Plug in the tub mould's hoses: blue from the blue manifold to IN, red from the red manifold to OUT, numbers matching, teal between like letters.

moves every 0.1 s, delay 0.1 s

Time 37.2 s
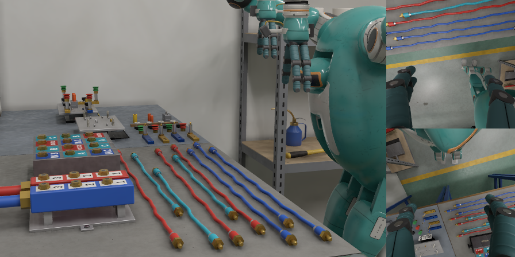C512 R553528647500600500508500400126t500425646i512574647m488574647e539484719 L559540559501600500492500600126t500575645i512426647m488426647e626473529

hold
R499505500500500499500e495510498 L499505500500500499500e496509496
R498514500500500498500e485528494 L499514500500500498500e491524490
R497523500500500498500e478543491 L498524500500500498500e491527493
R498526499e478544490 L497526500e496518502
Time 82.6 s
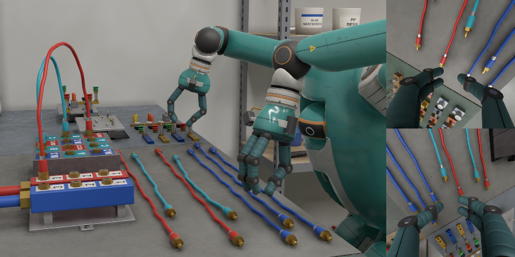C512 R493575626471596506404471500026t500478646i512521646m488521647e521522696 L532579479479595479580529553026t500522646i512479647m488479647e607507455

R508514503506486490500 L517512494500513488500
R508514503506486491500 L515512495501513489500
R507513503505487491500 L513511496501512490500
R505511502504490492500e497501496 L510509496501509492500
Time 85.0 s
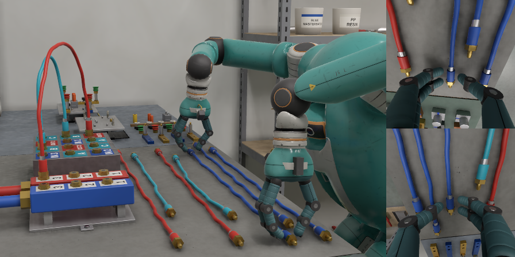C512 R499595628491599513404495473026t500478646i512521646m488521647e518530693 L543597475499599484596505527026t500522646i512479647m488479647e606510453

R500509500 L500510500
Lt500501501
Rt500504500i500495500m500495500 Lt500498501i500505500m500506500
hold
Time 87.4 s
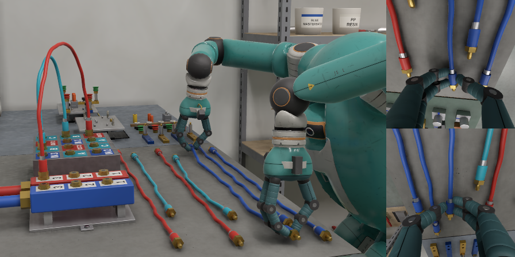C512 R499593628491599513404495473008t500486644i512511646m488511646e518530693 L543595475499599484596505527009t500517643i512490645m488493645e605510453

hold
hold
hold
R498492497498505503500 L496492501499495503500
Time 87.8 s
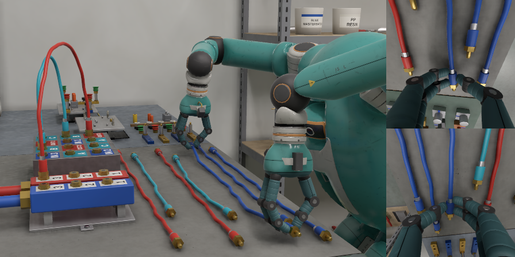C512 R499592627491599513404495473008t500486644i512511646m488511646e518529693 L543594475499599484596506527010t500518643i512490645m488493645e606510453

R495483493497510507500 L492484502499491507500
R493478490496513509500 L489479503499489510500
R492476488495514510500 L487478503499488511500
R491476487494514510500e498487494 L485478502499487511500e503499500
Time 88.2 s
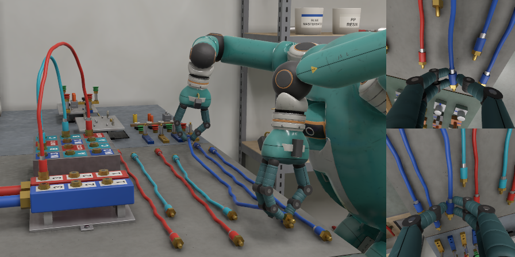C512 R497585624482598510402483488008t500486644i512511646m488511646e517527692 L539587476490598481590517540010t500518643i512490645m488493645e607507455

R490476486494514510500 L484478503500487511500
R489476485494514510500 L482479503500488512500
R489478485493514510500 L482480503500488512500
R488478484492514511500 L480480504501488513500
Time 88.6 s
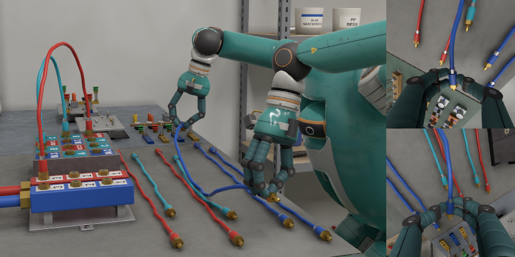C512 R492574618469595507406468511008t500486644i512511646m488511646e516522688 L531578477477595478577532556010t500518643i512490645m488493645e608507455

R486479482491514511500 L478481504502488513500
R485480480491513510500 L476482503503488513500
R484482478490513509500 L474483504504489513500
R482483477489512509500 L472485504505490513500
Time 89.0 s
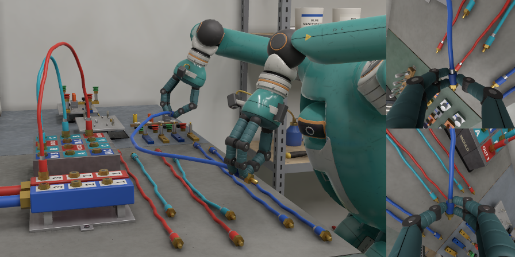C512 R485565609455589503416457535008t500486644i512511646m488511646e513520683 L521569479464590475558543569010t500518643i512490645m488493645e605509454

R481485476488511510500 L470486504506491514500
R479487473486510510500 L467488505507492515500
R478489471485509509500 L465490506508493514500
R476492470485507508500e494503485 L463493505509495514500
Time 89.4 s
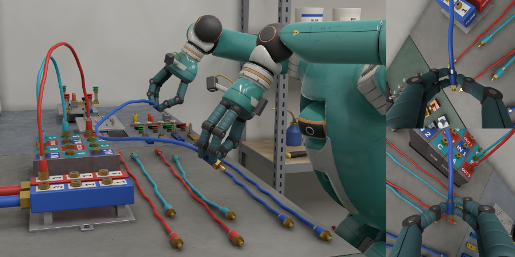C512 R476558598443582495431455556008t500486644i512511646m488511646e510520676 L507563481449583478538545580010t500518643i512490645m488493645e599514452

R475495469484506508500 L461495505510496515500
R474497468483504508500t500525487i500480491m500479490 L460499506511497515500t500478490i500518491
R473501467483502508500t500528485i500478489m500477489 L459501506511499515500t500475488i500520490m500520490
R472503466482501508500t500530482i500475487m500474487 L458502505511500515500t500472485i500523488m500522488
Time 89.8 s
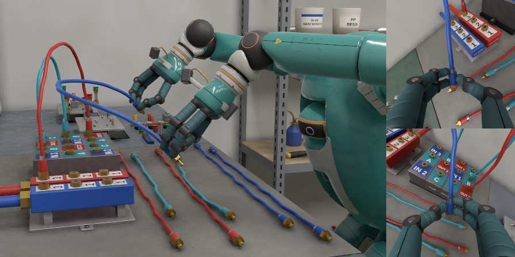C512 R464556584433572481441463572008t500486644i512512646m488511646e507523669 L489562484433573487524539589009t500518643i512490645m488493645e591521451

R472503466482501508500t500532481i500474486m500473486 L457503506512501515500t500471484i500524487m500524487e484518500
R471504466482501508500e497513494 L457503506512501515500t500470483i500525486m500525486e482522502
R470504465482501508500e496522482 L457503506511501515500e480528503
R469504464483501509500e496531478 L455505506511501516500e478532505
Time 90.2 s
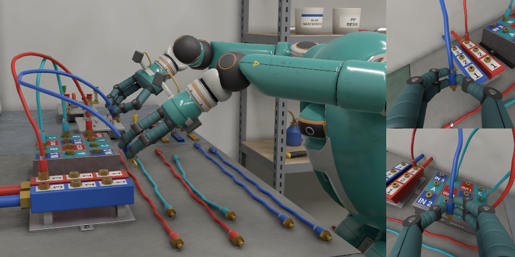C512 R451557568425556465446477581007t500487644i512512646m488511646e504531663 L469563487419558499518527595009t500517643i512490645m488493645e583531451

R467507465483501509500e497531476 L454506505511501516500
R464506465484500510500e500531473 L453506505510500517500
R462506466485500511500e503540466 L453506506508500517500
R462507471488500512500e508547464 L457507505505500516500
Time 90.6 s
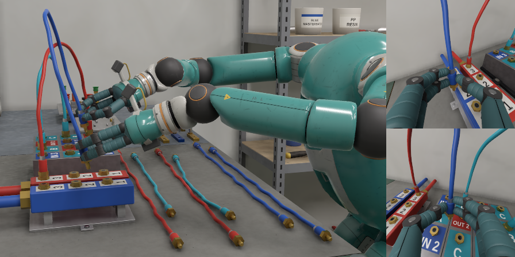C512 R436559552418535455449491585007t500487644i512512646m488511646e503544652 L448564489407536507513515598009t500517643i512490645m488493645e573546455

R463511477491500512500e512545464 L464509504503500515500
R469507483494500511500e510528468 L473506503501500512500
R478506488496500508500e509517475 L481505502500500508500
R487503493497500505500e506512482 L489502501500500505500t500473486i500524488m500523488
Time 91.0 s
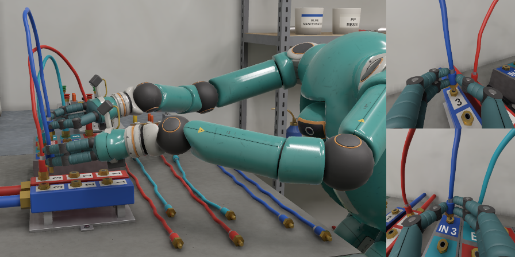C512 R421562543414517452450493586007t500487644i512512646m488511646e507560637 L434568491402518509511513599009t500517643i512490645m488493645e563562463

R493502496t500529482i500475487m500475486e504508489 L495500500t500478490i500519491m500519491
Rt500524487i500480490m500479490 L498501500t500480491i500518492m500517492
R499499500t500522489i500481492m500480491 Li500518491
Ri500481491
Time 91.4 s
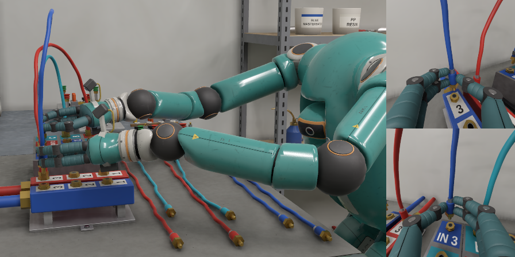C512 R418562541414513451450493586008t500487644i512512646m488511646e509564631 L432568491401515509511513599009t500517643i512490645m488493646e561565466

hold
hold
hold
hold
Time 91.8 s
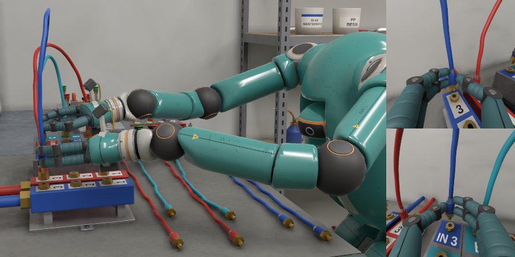C512 R418562541414513451450493586008t500486644i512512646m488511647e509563631 L432568491401515509511513599009t500518643i512490645m488493646e561565466

hold
R502506501503500500500 L503505500499500500500
R504512502505500500500 L505510499497500499500
R502511501 L502511499
R498507499501500500500 L498507500
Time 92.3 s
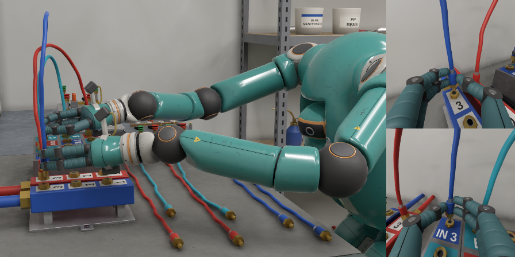C512 R419565541414515452450490586008t500486644i512512646m488511647e509564632 L433570491402515509511515598009t500518643i512490645m488493646e562566466

R497506498 L496505501
R497504498 L496504501
R498504499 L497504501
R499504499 L498504500
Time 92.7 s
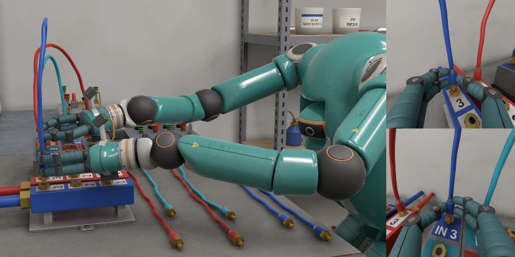C512 R418568541414516452450489586008t500486644i512512646m488511647e510565631 L431573491402516508511516598009t500518643i512490645m488493646e561567467

R499506499 L499506500
R499508500 L500508500
Rt500526486i500478490m500477489 Lt500478490i500520490m500519490
Rt500529483i500476488m500475487 L499506500t500475487i500522488m500521488
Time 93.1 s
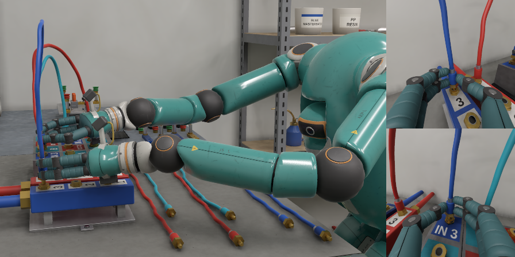C512 R418569541414515452450489586008t500486644i512512646m488511647e510566630 L431574492402515508511516598009t500517643i512490645m488493646e561569468

Rt500532480i500473486m500473485 Lt500472485i500524487m500524487
R499506500 Lt500470484i500526486m500525486
R499507500 L499506500
R498509500501501499500t500531481 L499509500500500498500t500471484
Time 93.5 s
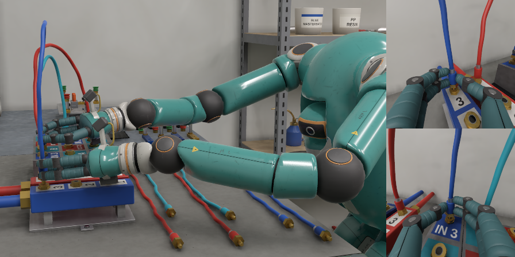C512 R418569541414515452450489586007t500487644i512512646m488511646e510566630 L431574492401515508511516598009t500517643i512490645m488493646e561569468

R498513500501501498500 L499513500
R498513500501500498500 L498513499
R498516500 L498517499500500498500
R497519500 L497520499500499497500
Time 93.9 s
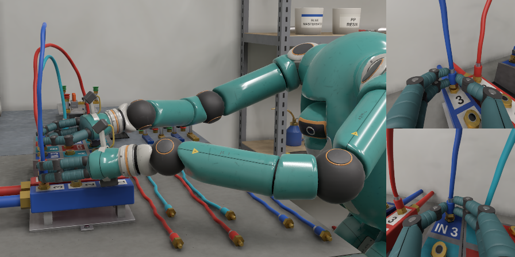C512 R418570541414515452450489586007t500487644i512512646m488511646e510566629 L431575492402515509511516598009t500517643i512490645m488493646e561570468

R497522499502501497500 L497523499500499496500
R496525499502501496500 L497526499i500525487
R496524499 L496525499500500496500
R496525499
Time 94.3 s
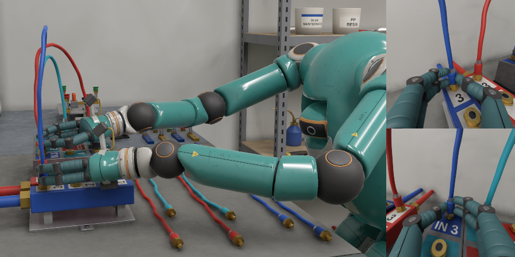C512 R418571541414515452450489586007t500487644i512512646m488512647e511567628 L431577492401515508511516598009t500517643i512489646m488493646e560571469

R496523499e500502501 L497523499
R497513500501500497500e498500505 L498513499500499497500
R499503501500500498500t500530481e498500506 L500502499500499499500t500477489i500519491m500519490
R499499501t500522488i500480490m500480490e499499504 L500498499t500492497i500507497m500507497
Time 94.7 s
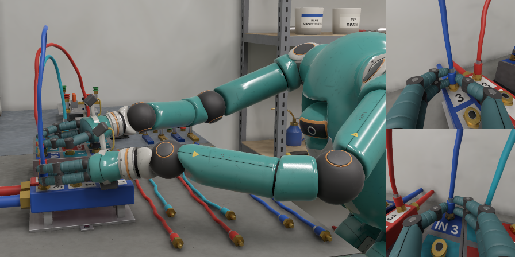C512 R418571541414515452450489586007t500488644i512512646m488512647e510567629 L431577492402515508511516598009t500517643i512489646m488493646e560571469

R500497501t500506497i500495497m500495497e499496502 L500496499t500501500i500499500m500499500
R500496501t500494501i500506500m500506500 L500496499t500502500i500498500m500498500
R500497501500500501500t500492501i500507500m500508500 L500496500t500502500i500497500m500497500
Rt500492502i500508501m500508501 Lm500498500
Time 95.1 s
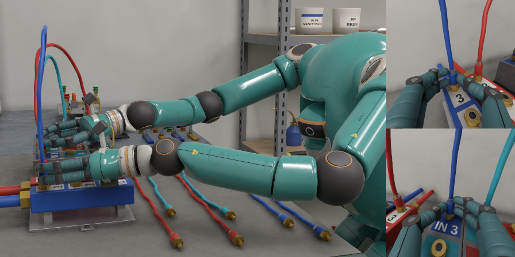C512 R418571541414516452450489586011t500485644i512513646m488513646e510566630 L431576491402516508510516598013t500519644i512488646m488491646e561570468

R500502500t500495501i500504500m500505500
Rt500499500i500501500m500501500
Rt500501500
R500502500 L500503500
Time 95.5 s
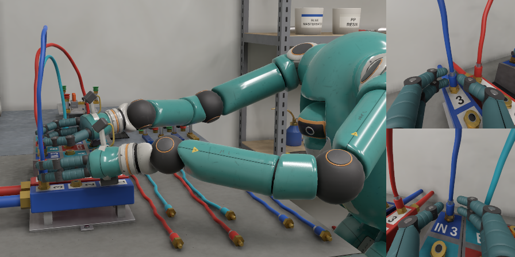C512 R418570541414515452450489586024t500478645i512520646m488520647e510566630 L431575491402516508510516598016t500520644i512486646m488489646e561569468

R500503500
hold
L500502499
hold
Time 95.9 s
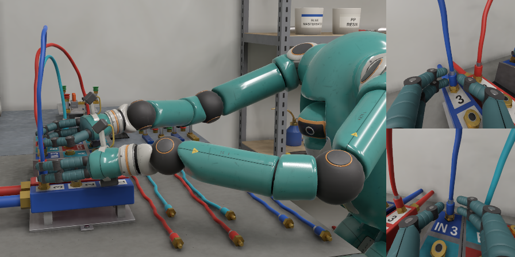C512 R418570541414515452450489586023t500479646i512519646m488519647e510566630 L431575491402516508510516598016t500520644i512486646m488489646e561570468

hold
R510499506502500496500 L509499499500500497500t500499499
R522497513504500493500 L518497498499500494500
R531494518505500491500e494496530 L526494498499501491500t500500501i500496500m500494500
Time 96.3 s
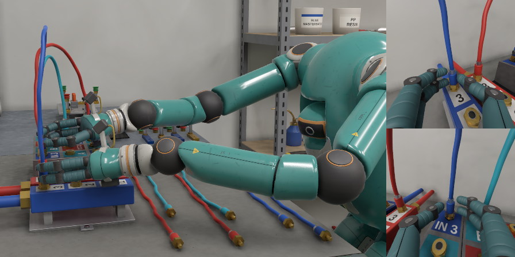C512 R421570543414519453450489586023t500479646i512519646m488519647e509566635 L434575491402519508511516598015t500520643i512486646m488489646e564567465

R536494520506500490500e493492531 L530494498499501487500m500492500
R534493526510500489500 L533493496496500485500t500500502i500496501e517455478
R530493532513499488500 L533494495493500483500
R523493535515499489500 L531494493491500483500
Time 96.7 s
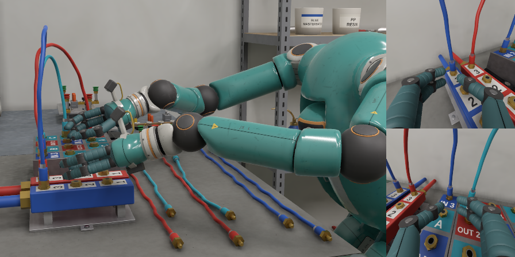C512 R434568551417535455449488585023t500479646i512519646m488519647e507563646 L446573490406535507514517598021t500520645i512483646m488483646e570554458

R517495535517499490500 L528496493490500483500i500499500
R512495535518499491500 L524496492489500484500
R509495535518499492500e497474517 L522496492488500485500
R507497535517499492500e498475515 L521497492488500485500
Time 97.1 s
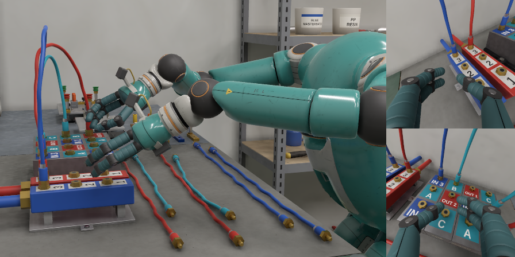C512 R443566567425556465445475580023t500479646i512519646m488519647e505554656 L458571486418557500519528594022t500520645i512481647m488481646e574539454

R506496534517499492500t500498500i500502500m500502500 L520496493488500485500t500502500i500498500m500498500
R505498533518498492500 L519498493488500485500
R504498533518498492500 L519498492488500486500
R504500532517497492500 L518500492489502486500
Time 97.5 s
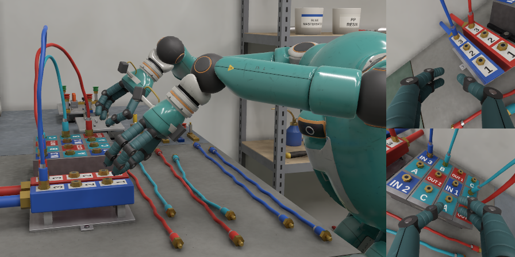C512 R446565582433571481439462570025t500478646i512521646m488521647e505544662 L468570482432572488526540588024t500521645i512480647m488480646e573533454

R503502531516495492500 L517501493490504485500
R502503530515493492500 L517503494491505485500
R502505528515491491500 L516504494491506486500
R501507526514490491500e502489509 L514506493492508486500
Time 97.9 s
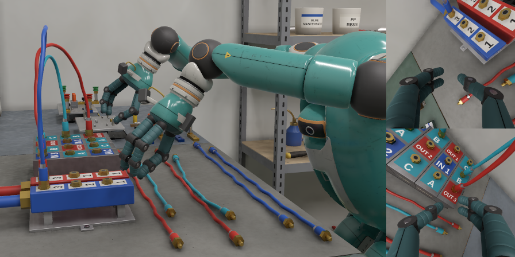C512 R448566598444583496428454552026t500478646i512521646m488521647e506538668 L477571479450584478542546578025t500522645i512479647m488480646e571530455

R500508523512489491500 L513507494494509486500
R499509522511489490500 L512508494496510486500
R499511521510488490500 L511508495496511487500
R498512518509487490500 L510510495497511487500
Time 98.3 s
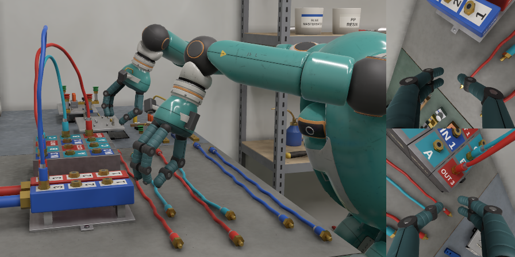C512 R448569608455589503416457533027t500478646i512521646m488521647e506535670 L483573476463590476560542568025t500522645i512479647m488480646e570529456

R498513517509487490500 L510511495498512487500
R498513515508486490500 L509511495499512488500
R498513514507486489500 L508511496499512488500
R497514513507486489500 L507512497500513488500
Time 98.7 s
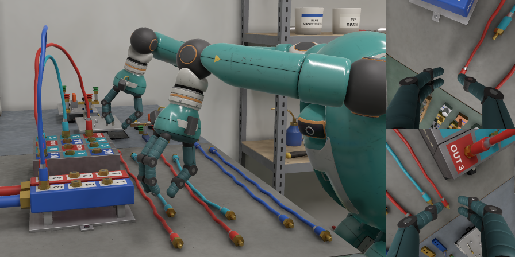C512 R448574615469595507406468510027t500478646i512521646m488521647e507535671 L487578474477595479578531554025t500522645i512479647m488480646e569530456

R497514512506486490500 L506512497500513488500
R497514511505486490500 L506513496501512489500
R497514510504487490500 L506511497501511490500
R498511507503489492500 L504510498501509491500
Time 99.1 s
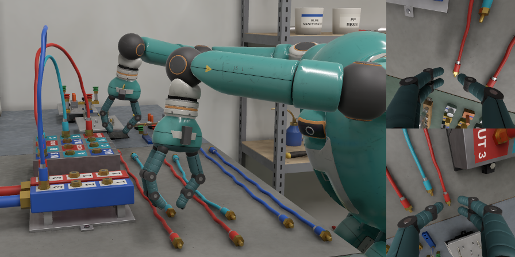C512 R447581621482598511402484487027t500478646i512521646m488521647e506536669 L491583473490598482591516538025t500522645i512479647m488480646e566531457

R498508505503492495500 L502507499501507494500
R499505503502495497500 L502504499501505496500
R500503501501498498500 L502503499
R500501500500499499500
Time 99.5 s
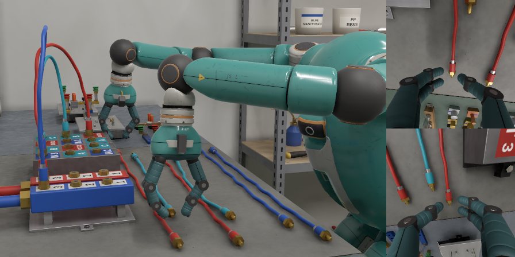C512 R446584623490599513404494474027t500478646i512521646m488521647e505537667 L492586472498599485596506527025t500522645i512479647m488480646e564533458

hold
hold
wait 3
R500499501 L500498500
hold
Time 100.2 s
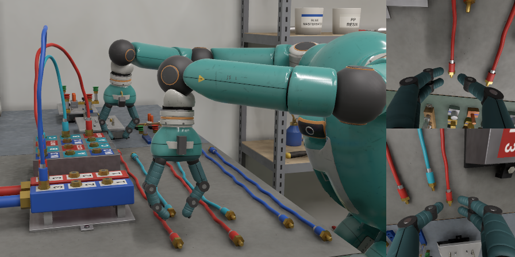C512 R446585623491599513404495474027t500478646i512521646m488521647e505537667 L493587472499599485596505527025t500522645i512479647m488480646e564533458

hold
hold
R500512501500498500500 L500512499
R500524502500497500500 L500524499499499499500e500506500
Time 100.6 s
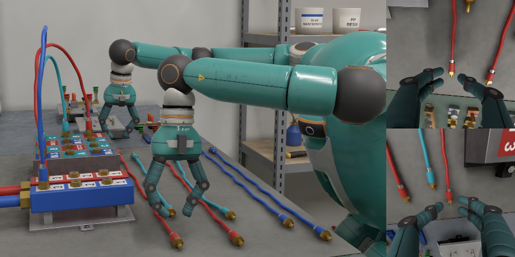C512 R446584624491599513404495474027t500478646i512521646m488521647e505537667 L493586472499599485596506527025t500522645i512479647m488480646e564533458

R500527502 L499527499e497507501
R500522501500499500500 L499522500500499500500
R500519501 L500518500
R500514500e501503500 L500514500
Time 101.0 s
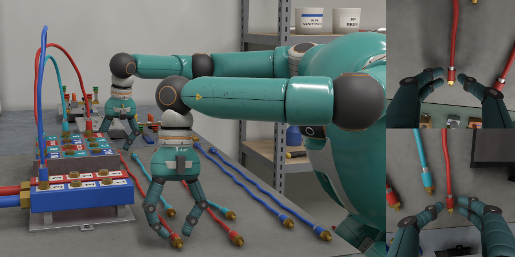C512 R446595624491599513405495471027t500478646i512521646m488521647e506542668 L493596472500599484596505528025t500522645i512479647m488479646e564536458

R500508500 L500509500
Lt500501501
R499504499
Rt500503500i500496500m500496500 Lt500498501i500504500m500503500
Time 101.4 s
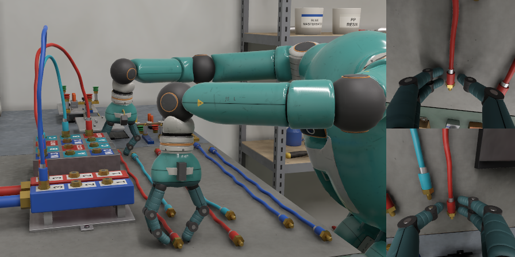C512 R447598625491599512405495470026t500478645i512521646m488521647e506543668 L493598472499599484596505528025t500521644i512478646m488479646e564536459

Rt500504500m500495500 Li500505500m500504500
Ri500495500m500495500 Lt500497501
Rt500504500i500495500m500495500 Lt500497501i500505500m500504500
Rt500503501i500495500m500495500 Li500505500m500504500
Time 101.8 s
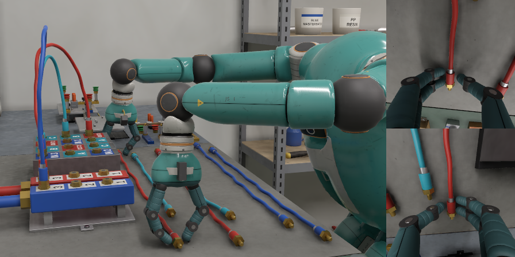C512 R447598625491599512405495470018t500482645i512517646m488516647e506543668 L493598472500599484596505528020t500520645i512482646m488483646e564537459

Rt500503501i500495500m500495500 Lt500496500i500505500m500504500
Rt500504500i500495500m500495500 Li500505500m500504500
Rt500499500i500495500m500499500 Lt500496500i500505500m500504500
Rt500507497i500495498m500494497 Lt500499500m500504500
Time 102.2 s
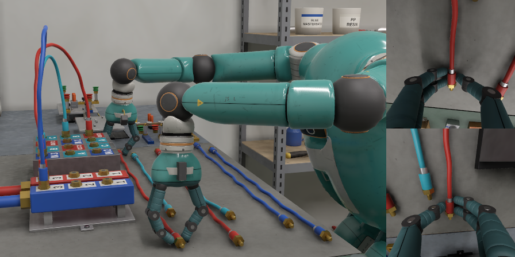C512 R447597625491599512405495470013t500483646i512513647m488513647e506543668 L493598472500599484596505528015t500518645i512486646m488487646e564537459

Rt500521490i500486493m500484492 Lt500501500i500505500m500499500
Rt500532482i500477488m500476488 Lt500494498i500505498m500505498
Rt500534480i500475487m500475487 L500509499t500480491i500514493m500514493
Ri500475487m500475487 Lt500468483i500523488m500524488
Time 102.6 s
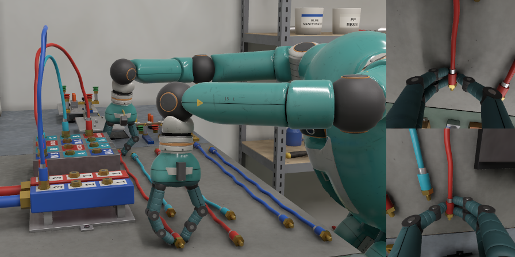C512 R447598624490599512405494470008t500486644i512511646m488511646e506543668 L493598472499599484596505528011t500517644i512489646m488490646e564537458

Rt500532481 Lt500467481i500525487m500525487
L500507499
R500499500 L500503500t500469482
R500494499 L500498500
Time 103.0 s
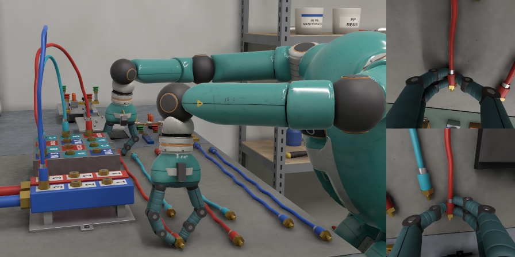C512 R447598624490599512405494470008t500486644i512511646m488511646e506543668 L492598472499599484596505528009t500515643i512489645m488490645e564537458

R500488498t500529483i500476488m500476488 L500492501
R500485498t500524487i500481491m500480491 L500487502t500472484i500524488m500523488
R501490498t500522489i500482492m500482492 L500490502t500477489i500520491m500519491
Lt500479490i500518492m500517492
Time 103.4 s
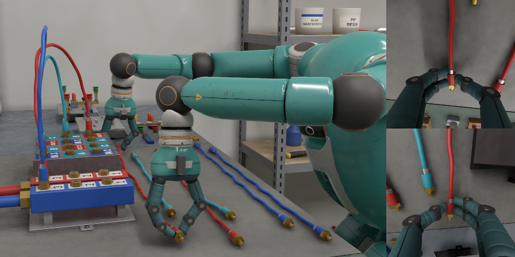C512 R447593624491599513405495470008t500486644i512512646m488511646e506541668 L492595472499599484596505528009t500515643i512489646m488490645e564536459

R500500499m500481491
hold
R500499500500501500500 L500498501500499501500
R501492498499504503500 L499492502499496503500
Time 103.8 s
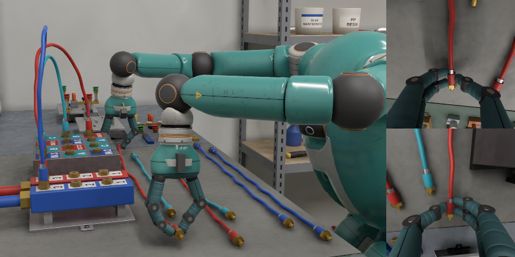C512 R447593624491599513405495471008t500486644i512512646m488511646e506540668 L492594472500599484596505528009t500515644i512488646m488490646e564535459

R502483496497508507500 L498485504499492507500
R503478496496512509500 L497480506499489509500
R505477495495513509500 L496478506499487510500
R504476494494514509500 L495477507499486511500
